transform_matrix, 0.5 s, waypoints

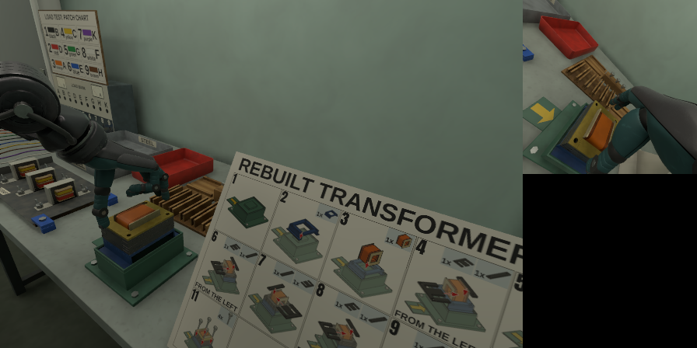R 651 -173 134, 2 -11 -99, 100 0 2, 93, tips 15 -10 122, 24 104 119, 6 105 123, -9 31 77, -18 32 68. Base. Camera 416 -563 402, 79 45 -42, 53 -84 8
matrix: 0.004 1.000 0.020 0.651 0.994 -0.002 -0.110 -0.173 -0.110 0.020 -0.994 0.134; gripper: 0.093; thumb: 0.015 -0.010 0.122; index: 0.024 0.104 0.119; middle: 0.006 0.105 0.123; ring: -0.009 0.031 0.077; little: -0.018 0.032 0.068
base: 0.000 0.000 0.000

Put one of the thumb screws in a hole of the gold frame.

matrix: 0.004 1.000 0.020 0.659 0.994 -0.002 -0.110 -0.172 -0.110 0.020 -0.994 0.145; gripper: 0.089; thumb: 0.015 -0.003 0.122; index: 0.024 0.097 0.121; middle: 0.006 0.098 0.123; ring: -0.009 0.031 0.078; little: -0.018 0.032 0.071
base: 0.000 -0.001 0.000
